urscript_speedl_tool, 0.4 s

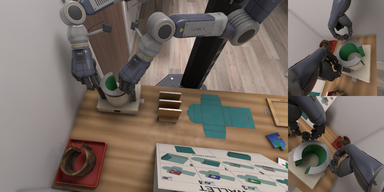R -203 469 341, 1 100 0, 10 0 -99, 27, tips 15 27 124, 24 68 125, 6 69 125, -10 40 66, -21 39 60. L -58 469 326, 0 100 0, 81 0 58, 27, tips 15 -27 124, 21 -68 125, 4 -69 125, -12 -67 122, -28 -69 110. Base. Camera 640, -2 86 50, 100 2 0

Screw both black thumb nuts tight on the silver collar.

speedl(in_tool([0.000, 0.002, -0.001, 0.01, -0.01, 1.09]), a=5) # right
rq_move(243) # right
set_thumb([0.006, 0.060, -0.028]) # right
set_index([-0.003, -0.033, -0.010]) # right
set_middle([0.000, -0.029, -0.013]) # right
set_ring([0.000, 0.001, -0.004]) # right
set_little([-0.001, 0.000, -0.004]) # right
speedl(in_tool([0.002, 0.001, 0.002, 0.00, 0.00, 1.07]), a=5) # left
rq_move(243) # left
set_thumb([0.012, -0.077, -0.041]) # left
set_index([-0.002, 0.041, -0.018]) # left
set_middle([0.003, 0.023, -0.008]) # left
set_ring([0.000, 0.006, 0.000]) # left
set_little([0.000, 0.006, 0.000]) # left
set_base([0.000, 0.000, 0.000])
